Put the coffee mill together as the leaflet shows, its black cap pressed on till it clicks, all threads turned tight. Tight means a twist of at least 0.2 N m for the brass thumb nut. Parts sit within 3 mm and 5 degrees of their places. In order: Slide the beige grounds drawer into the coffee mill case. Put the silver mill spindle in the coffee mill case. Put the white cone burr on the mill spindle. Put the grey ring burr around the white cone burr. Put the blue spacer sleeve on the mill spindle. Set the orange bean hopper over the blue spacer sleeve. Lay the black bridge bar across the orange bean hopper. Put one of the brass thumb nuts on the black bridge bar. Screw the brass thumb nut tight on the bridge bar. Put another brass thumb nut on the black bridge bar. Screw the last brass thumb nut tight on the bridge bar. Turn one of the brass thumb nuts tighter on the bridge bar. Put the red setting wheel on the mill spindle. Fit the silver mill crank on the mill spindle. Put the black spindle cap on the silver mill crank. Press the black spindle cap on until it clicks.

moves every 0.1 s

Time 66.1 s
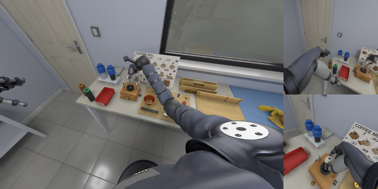C549 R475617400458590493483500599017t516524625i515568626m506544567r490542560l478540555e541608319 L383568313553565554550528418096t515512623i521394624m504394625r487393622l472396602e376595205 E476549

Ri500496499l501500500
hold
hold
hold
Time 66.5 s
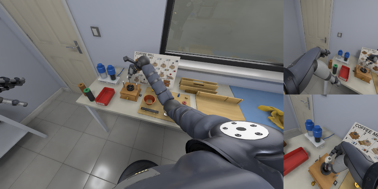C549 R475617400458591493483500599017t516524625i515568625m506544567r490541561l479540555e542608319 L383568313553565554550528418096t515512623i521394624m504394625r487393622l472396602e377595205 E476549

R502501499
R502502499
R501503500
R500503500
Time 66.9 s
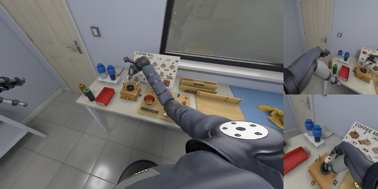C549 R476618400458590493483500599017t516524625i515568625m506544567r490542561l479540555e542608319 L383568313553565554550528418096t515512623i521394624m504394625r487393622l472396602e377595205 E476549

R500503500
R501503500
R501503500
R500504500
